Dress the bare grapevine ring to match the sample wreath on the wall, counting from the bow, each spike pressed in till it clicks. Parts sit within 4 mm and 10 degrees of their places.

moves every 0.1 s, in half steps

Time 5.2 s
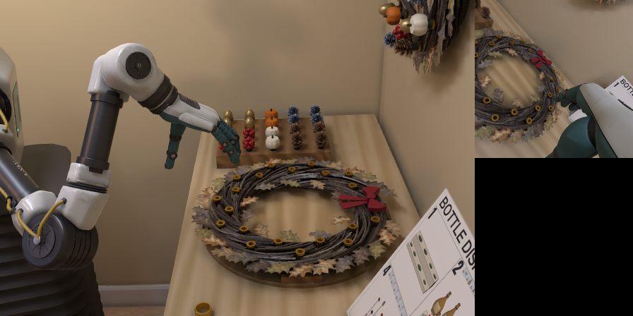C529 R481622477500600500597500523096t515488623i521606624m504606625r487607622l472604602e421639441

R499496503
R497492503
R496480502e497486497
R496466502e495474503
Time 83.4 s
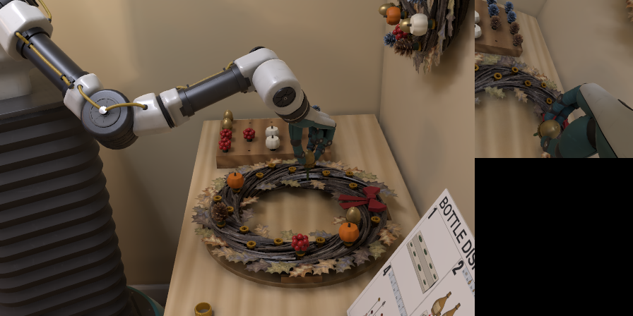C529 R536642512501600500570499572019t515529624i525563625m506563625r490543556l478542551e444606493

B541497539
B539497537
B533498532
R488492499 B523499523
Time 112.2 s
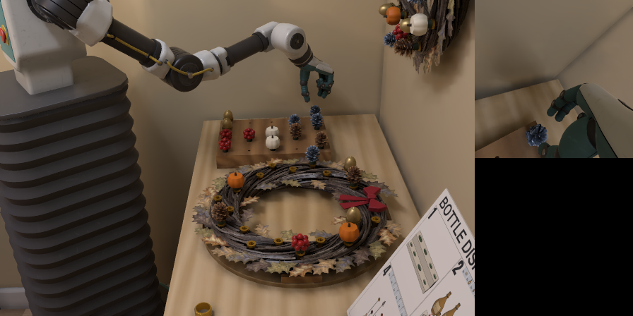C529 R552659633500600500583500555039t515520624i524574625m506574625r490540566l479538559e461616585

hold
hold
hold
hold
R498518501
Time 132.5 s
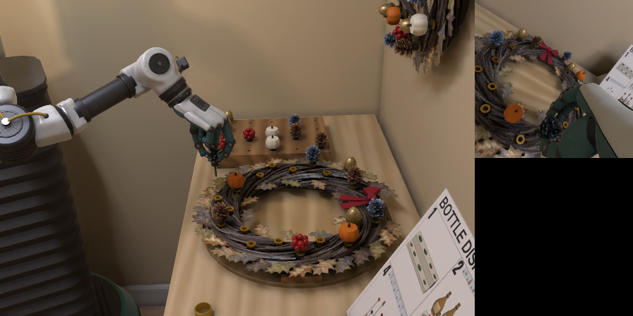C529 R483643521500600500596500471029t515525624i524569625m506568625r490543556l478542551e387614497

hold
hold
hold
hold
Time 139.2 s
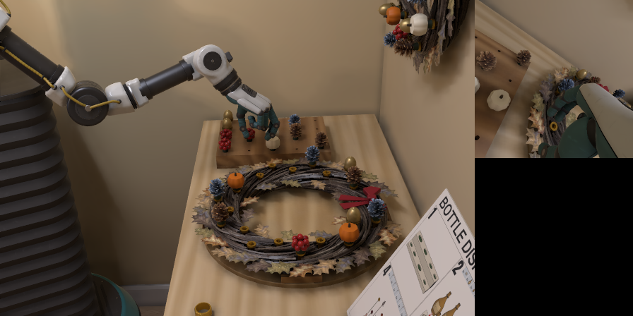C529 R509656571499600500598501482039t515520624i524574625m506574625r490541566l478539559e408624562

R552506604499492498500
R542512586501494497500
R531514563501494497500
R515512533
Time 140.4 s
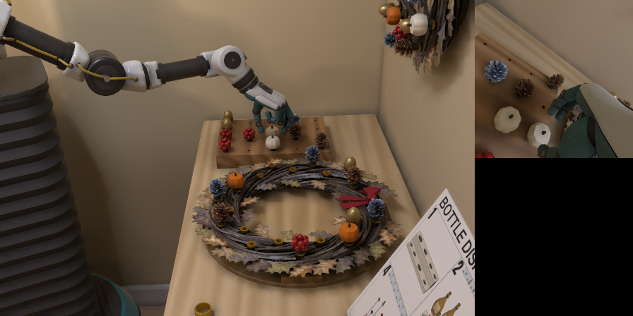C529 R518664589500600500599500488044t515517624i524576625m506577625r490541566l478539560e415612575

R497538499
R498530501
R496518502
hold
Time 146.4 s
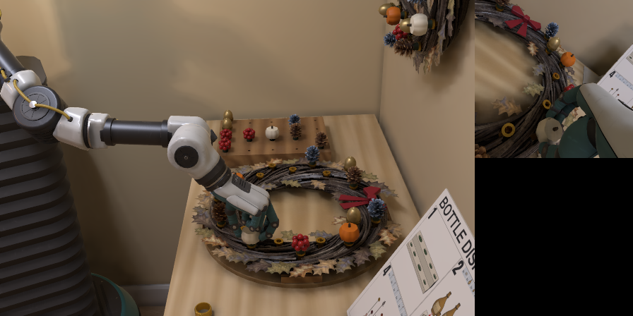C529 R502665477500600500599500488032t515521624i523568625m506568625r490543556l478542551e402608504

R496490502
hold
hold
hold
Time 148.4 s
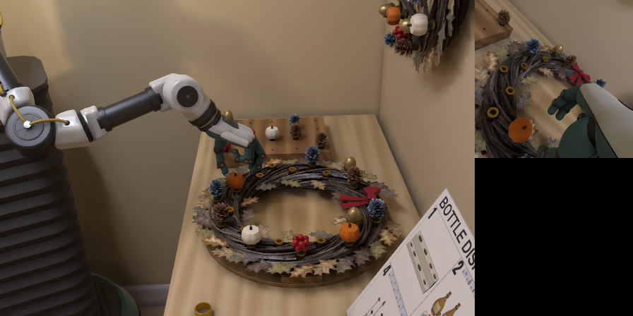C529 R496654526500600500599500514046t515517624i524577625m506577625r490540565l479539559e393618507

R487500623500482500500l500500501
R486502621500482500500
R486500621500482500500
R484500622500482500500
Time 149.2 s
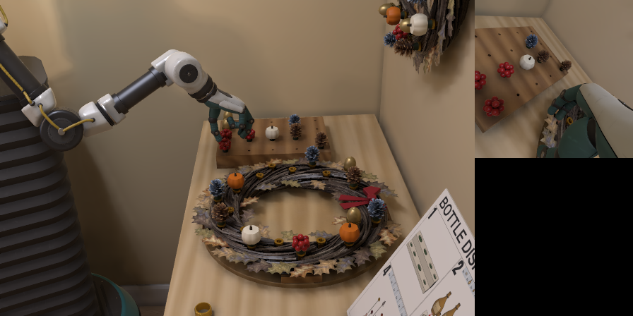C529 R491656571500600500593500536046t515517624i524577625m506577625r490540566l479539559e395633543

R484500622500482500500
R485500619500482500500
R485500619500482500500
R485506611500484500500
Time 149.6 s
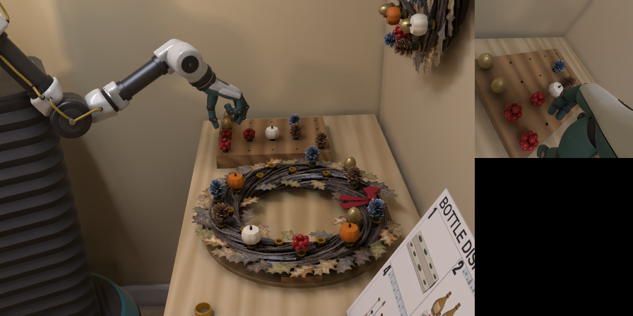C529 R488656594500600500588500547046t515517624i524577625m506577625r490540566l479539559e394633563

R486510593500484500500
R490514569500484500500
R494510538502488499500
R496504515
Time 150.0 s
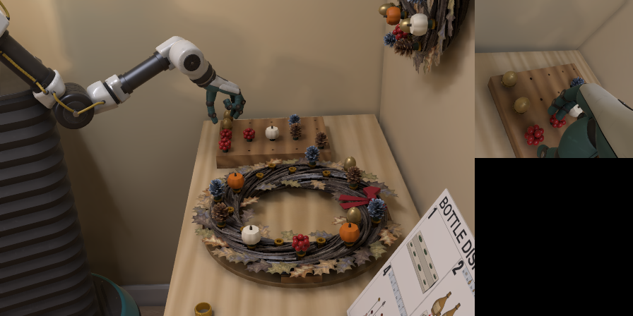C529 R486659605500600500584500554046t515517624i524577625m506577625r490540566l479539559e393632573

hold
R497498499500500500500
hold
R496508502t500504500i500499500m500499500
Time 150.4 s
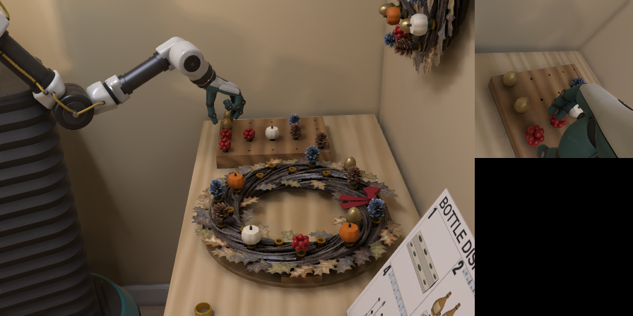C529 R486659605500600500584500555046t515517624i524577625m506577625r490540566l479539559e393632573

R496526502t501515498i500493499m500493499r500500498l500500498
R496544502t500505500i500498500m500498500r500500499l501500500
R496548502t501516497i499491499m500491498r500500498l500500498
R496542500t499494501i500501501m500501501r500500501l500500501
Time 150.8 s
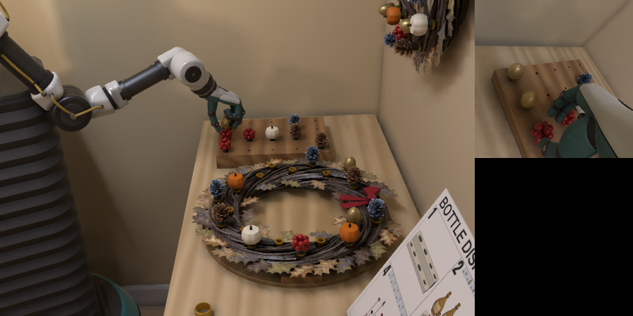C529 R486668605500600500584500555027t516529623i523571625m506571624r490540565l479539558e391633573

R498530501
R498518501
hold
hold
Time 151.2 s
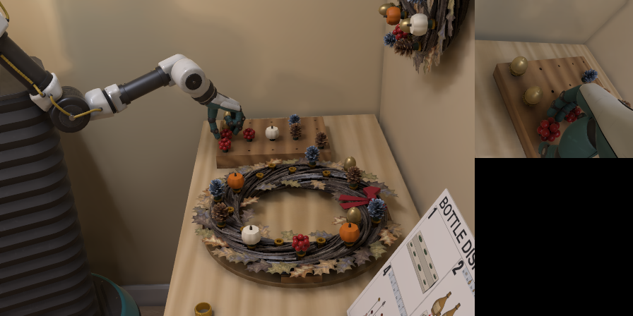C529 R486671605500600500584500555038t515520624i523573626m506574626r490540566l478539559e391633572

hold
Rt500506500i500494500m500493500
Rm500489500
Ri500494500m500494500
Rt500499500i500496500m500499500
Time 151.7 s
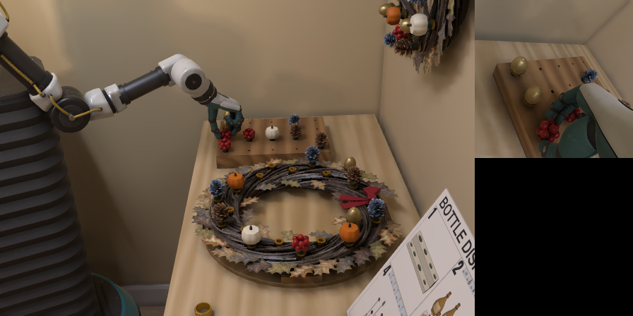C529 R486671605500600500584500555030t515523625i524568626m506568626r490540566l478539559e391633572

Rt501514497i499493498m500494497r500500499l500500499
Rt503527491i499487496m500488494r500500497l501500497
R498492501t503532489i498486495m500485494
R498466501t503526492i499488497m500489496r500500497
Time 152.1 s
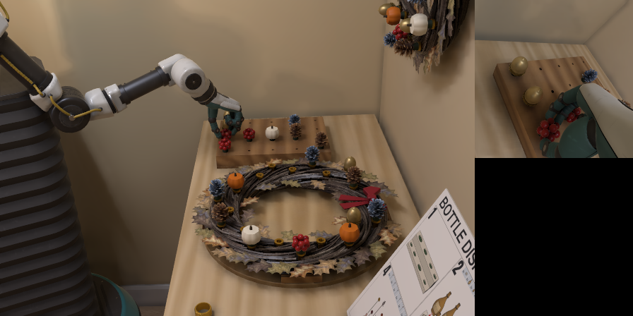C529 R486671605500600500584500555027t515525624i524567625m506567625r490540563l479539557e391633572

R497432499t502524492i498488496r500500497l501501498
R499406483l501501498
R498400463r500500497l500500498
R500418429t503527491i498486496m499487495r500500497l500500498
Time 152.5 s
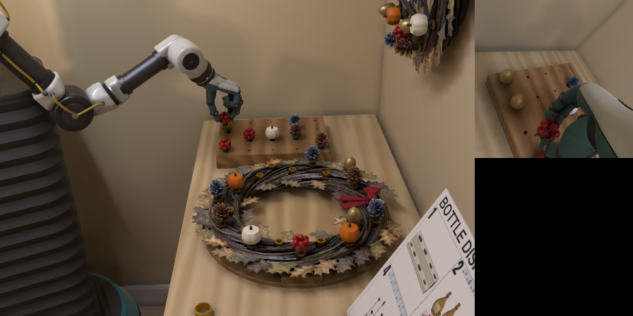C529 R486655601500600500584500555027t515526624i524567625m506567625r490540560l479540554e393632571

R501442402t503531489i498484495m499485494l500500498
R502468385t504534487i497483494m499483493r500501497l500501498
R502478380t503531489i497484495m500485494l500501498
R502484380t502524493i498488497m500489496
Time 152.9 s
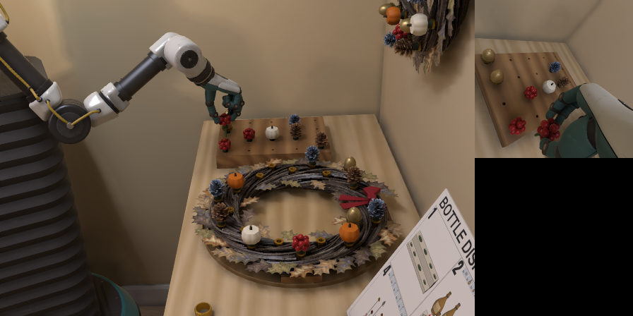C529 R487649580500600500584500555026t515526624i524567625m505566625r490541557l479541552e397632552

R502484380r500501499l500501499
R500484381t502524492
R502484380r499501499
R502486380
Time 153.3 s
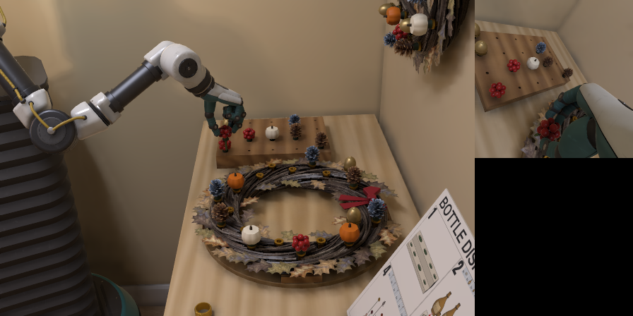C529 R488647557500600500584500555026t516526624i524568626m505567625r490542556l478541551e397627526

R502486380
R502484380t501524492i498487496r500502499
R502484380
R502486380
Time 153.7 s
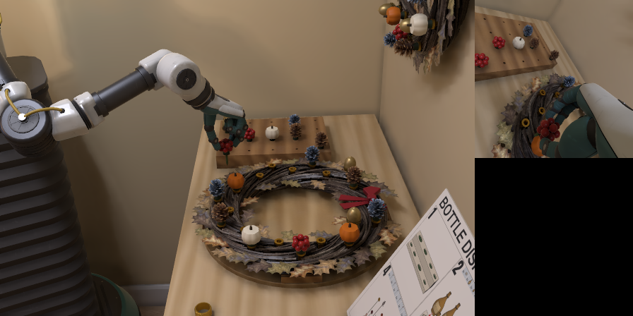C529 R489645534500600500584500555026t516526624i524567625m505567625r490543556l478542551e394613502

R502490380
R502506386
R501524398
R500542429t501525491i498486496m501488495
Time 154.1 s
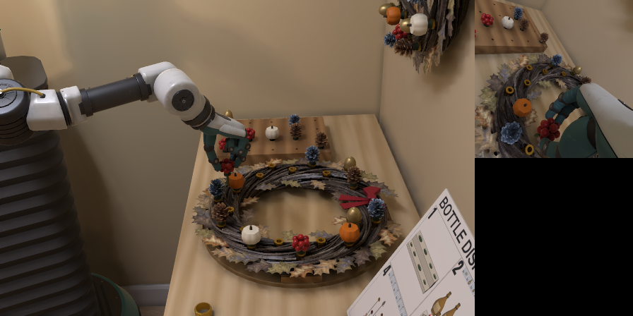C529 R490647513500600500584500555026t516526624i524567625m505567625r490543556l478542551e391598488

R499546459t501529489i497485495m501486494
R499534487t501526491i498487496m500488495
Rt501524492
R499500503m499489496
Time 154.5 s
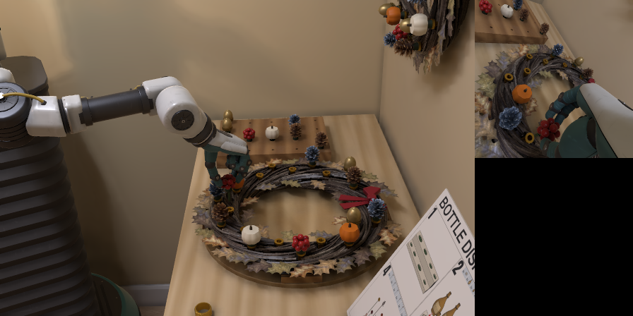C529 R490653510500600500584500555026t515526624i524567625m506567625r490543556l478542551e391600489

hold
hold
R496510502
R497526503
R497536503
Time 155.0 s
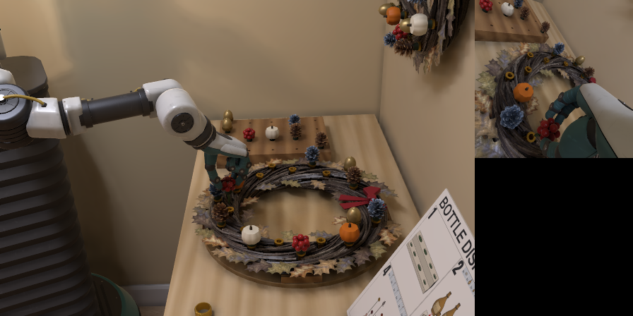C529 R490656510500600500584500555026t515526624i524567625m505567625r490543556l478542551e391601490

R499538503
R498538501
R497538503
R497536503
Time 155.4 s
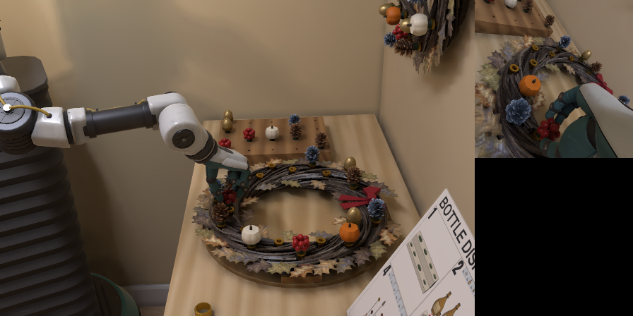C529 R490663510500600500584500555026t515526624i524567625m505567625r490543556l478542551e391607494

R498530501
R499524503
R496528502t503528490i497487496m500488495
Rt503531489i497485496m500486495
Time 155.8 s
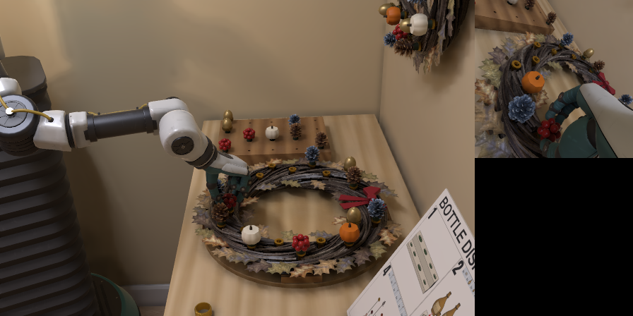C529 R490666510501600500584499555026t515525624i524566625m505566625r490543556l478542551e392609496

R498522501t504534487i497484495m500484494
R498512501
R496500502m500485494
R497494503
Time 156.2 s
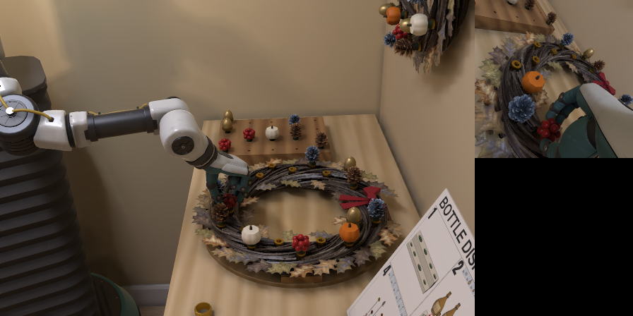C529 R490666510501600500584500555026t515525624i524566625m506566625r490543556l478542551e392609496

R497490503
R497488503
Rt504531489i498485495m500486494
Rt503526492i498487496m500488495
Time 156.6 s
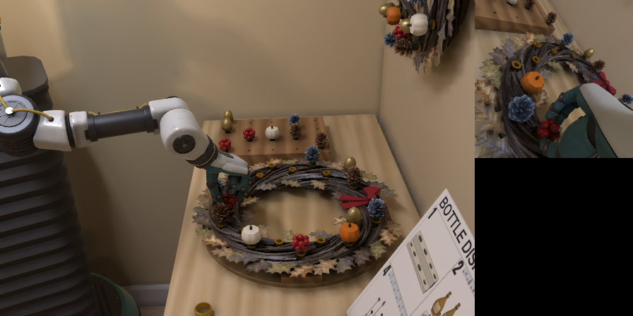C529 R490665510500600500584500555026t515525624i524567625m506566625r490543556l478542551e391608495

Rt503529490i498486495m500486494
Rt504532488i498484495m500484493
Rt504534487i498483494
R498494501t502518495i499491498m500491497
R498498501t499500500i499500500m499500500
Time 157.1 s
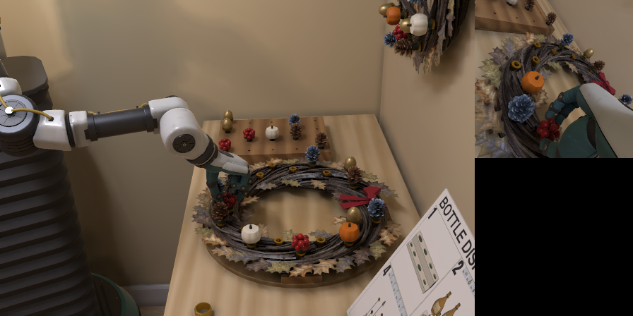C529 R490665510500600500584500555027t515525624i525567625m506567625r490543556l478542551e391608495

Rt500498500i499503500m500502500
Rt500496500i499504500m500504500
R497478503t500495500i500506500m500506500r500499502l500499502
R498446505500498500500i500505500m501506500r500496504l500499504
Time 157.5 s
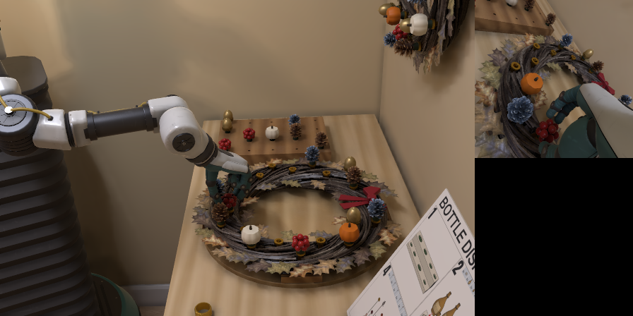C529 R490663510500600500584500555037t515520624i524572625m505572625r490543557l478541552e391607495

R496430530500496500500t500498500i500502500m501503500r500499505l500499503
R495440571500490500500r500499503l501499505
R495464608500488500500t500501500r500500506
R497482627500486500500l501499504
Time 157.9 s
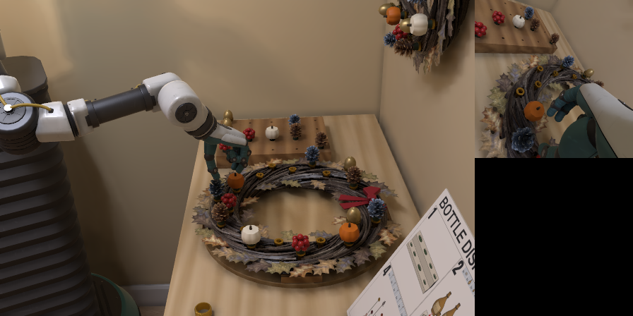C529 R490654523500600500580500560039t515519624i524573625m506574625r490541563l479540557e392606494

R500494632500486500500r500499504
R499500631500486500500r500500502
R497500631500486500500l500500501
R496500630500486500500
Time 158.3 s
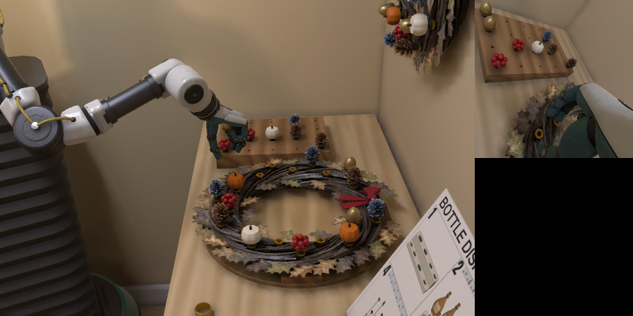C529 R489654548500600500575500567039t515520624i524573625m506574625r490540566l479539559e395620511

R496500630500484500500
R496500630500484500500
R496500630500486500500
R496500630500486500500
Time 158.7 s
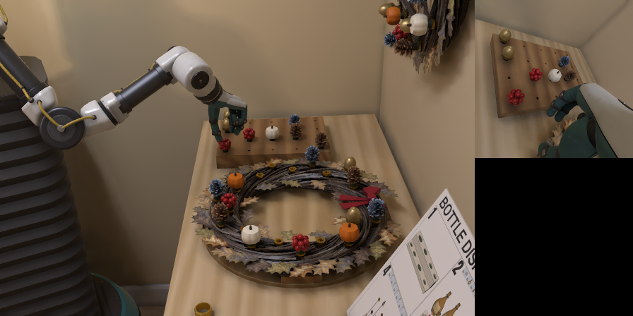C529 R489655572500600500568500574039t515520624i524573625m506574625r490540566l479539560e399628534

R497500627500486500500
R495500628500486500500
R495500628500486500500
R495500628499486498500
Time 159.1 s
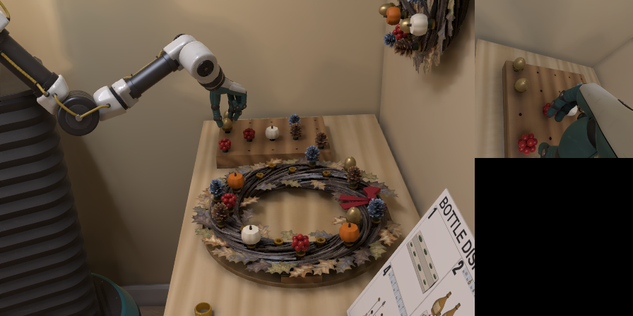C529 R488656596499600500561500579039t515520624i524573625m506574625r490540566l479539560e401630557

R495500628499486498500
R495500628499486498500
R495500628500486500500
R495502626500484500500
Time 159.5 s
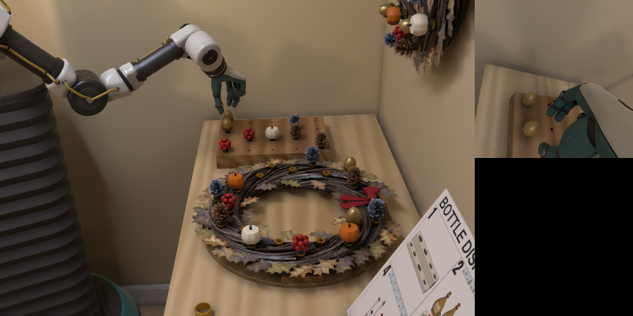C529 R488656620499600500553500585039t515520624i524573625m506574625r490540566l479539560e402625577

R496506610500486500500
R496512590499486498500
R496512557501490497500
R496506529
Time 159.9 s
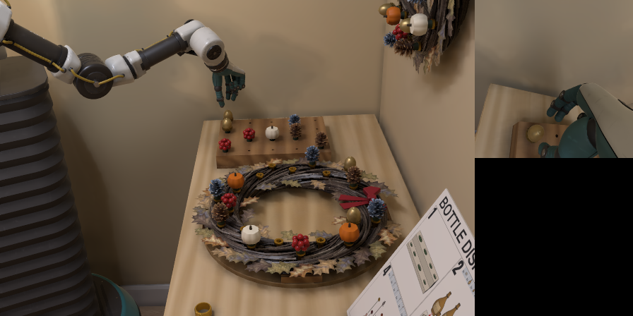C529 R487659635500600500546500589039t515520624i524573625m506574625r490540566l479539560e404618588

R497500508502498499500
hold
hold
R498518501
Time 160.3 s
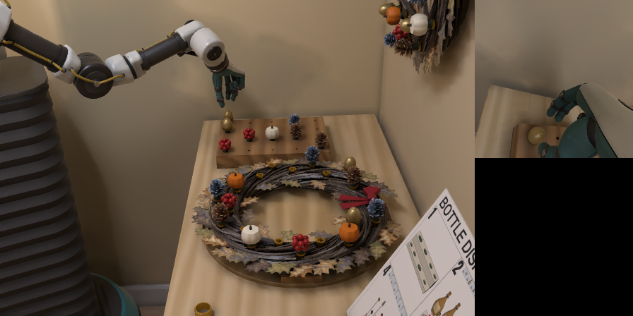C529 R487659635500600500545500589039t515520624i524573625m506574625r490540566l479539560e404618588

R498538501t501507499i499497499m500496499r500500499l500500499
R497550499t500502500i500498500m500498500r500500501l501500500
R497544499t501509499i499495500m500495499r500500499l500500499
R497536499t500498501i500501501m500501501r500500501l500500501
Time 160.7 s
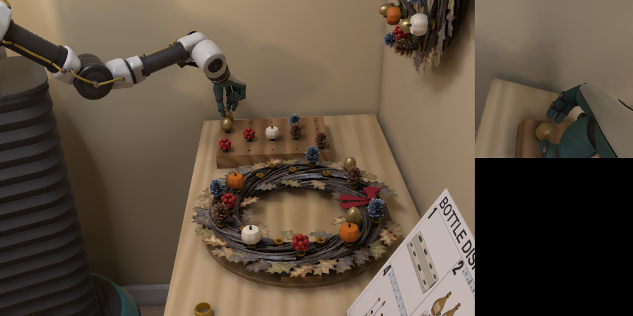C529 R487668635500600500545500589029t515525624i523570625m506570625r490540566l479539559e404618587

R496526502i500501500m500501500
R496514502t499496501
hold
hold
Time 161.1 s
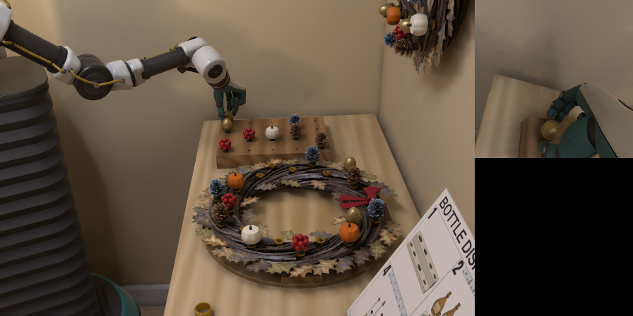C529 R487671635500600500545500589035t515522625i524572625m507572625r490540566l478539560e404618587

R498496501
hold
Rt500507499i500489500m500489500
hold
Rt500506500i500493500
Rt501500500i500500499m499500500
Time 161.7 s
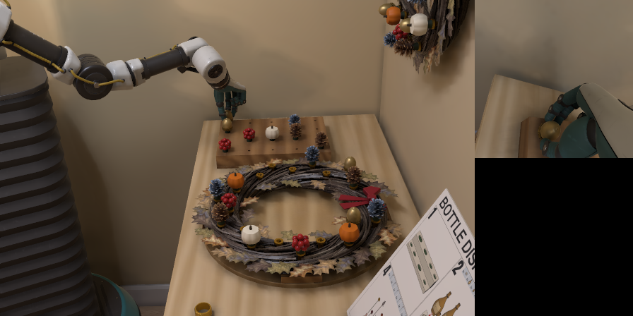C529 R487671635500600500545500589023t515526625i524563626m507563626r490540566l478539560e404618587

Rt501513496i499495498m499496497r500500498l501500498
Rt503526491i498489496m499490495r500500497l501500497
Rt503534486i498484495m500484493
Rt503531487i498484494m500484493r500500497l501500497
